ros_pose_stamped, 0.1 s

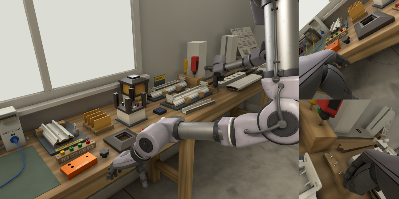R 357 -633 782, 1 -3 -100, 25 -97 4, 1, tips 15 38 124, 21 55 125, 5 53 126, -12 41 61, -27 38 55. L 356 356 745, 0 0 -100, -100 0 0, 96, tips 15 12 123, 26 -105 124, 5 -106 125, -16 -106 122, -40 -102 103. Base. Camera -19 795 1264, 50 -78 -37, -85 -53 -4
right_pose: {position: {x: 0.3568, y: -0.6328, z: 0.7817}, orientation: {x: 0.992, y: 0.126, z: 0.003, w: 0.018}}
right_gripper: {position: 0.0009}
right_thumb: {thumb_x: 0.0154, thumb_y: 0.0381, thumb_z: 0.1243}
right_index: {index_x: 0.0211, index_y: 0.0549, index_z: 0.1255}
right_middle: {middle_x: 0.0050, middle_y: 0.0531, middle_z: 0.1257}
right_ring: {ring_x: -0.0115, ring_y: 0.0411, ring_z: 0.0608}
right_little: {little_x: -0.0273, little_y: 0.0382, little_z: 0.0552}
left_pose: {position: {x: 0.3564, y: 0.3556, z: 0.7452}, orientation: {x: -0.707, y: 0.707, z: 0.000, w: 0.000}}
left_gripper: {position: 0.0960}
left_thumb: {thumb_x: 0.0150, thumb_y: 0.0120, thumb_z: 0.1231}
left_index: {index_x: 0.0259, index_y: -0.1054, index_z: 0.1244}
left_middle: {middle_x: 0.0050, middle_y: -0.1062, middle_z: 0.1253}
left_ring: {ring_x: -0.0161, ring_y: -0.1063, ring_z: 0.1217}
left_little: {little_x: -0.0397, little_y: -0.1020, little_z: 0.1032}
base: {forward: 0.0000, left: 0.0000, turn_left: 0.000}

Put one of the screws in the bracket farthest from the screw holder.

right_pose: {position: {x: 0.3590, y: -0.6325, z: 0.8067}, orientation: {x: 0.988, y: 0.152, z: 0.001, w: 0.014}}
right_gripper: {position: 0.0002}
right_thumb: {thumb_x: 0.0159, thumb_y: 0.0426, thumb_z: 0.1231}
right_index: {index_x: 0.0211, index_y: 0.0524, index_z: 0.1247}
right_middle: {middle_x: 0.0050, middle_y: 0.0506, middle_z: 0.1246}
right_ring: {ring_x: -0.0114, ring_y: 0.0411, ring_z: 0.0613}
right_little: {little_x: -0.0270, little_y: 0.0383, little_z: 0.0551}
left_pose: {position: {x: 0.3563, y: 0.3552, z: 0.7451}, orientation: {x: -0.707, y: 0.707, z: 0.000, w: 0.000}}
base: {forward: 0.0000, left: -0.0001, turn_left: 0.000}
